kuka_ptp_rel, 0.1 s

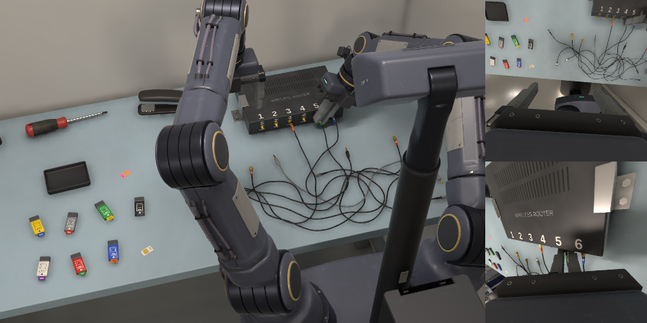R joints 4 59 6 67 5 55 -4, 604 -91 34, 0 50 -87, 1 -87 -50, 7. L joints -23 8 -1 87 -18 93 22, 392 183 347, 0 0 -100, 0 -100 0, 110. Torso joints 535. Camera -686 410 1446, 64 -15 -75, -24 -97 -1

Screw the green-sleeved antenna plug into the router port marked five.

R: PTP_REL {A1 -0.49, A2 -0.12, A3 -0.40, A4 0.11, A5 -0.34, A6 -0.16, A7 0.41}
R: GRIP(17.2)
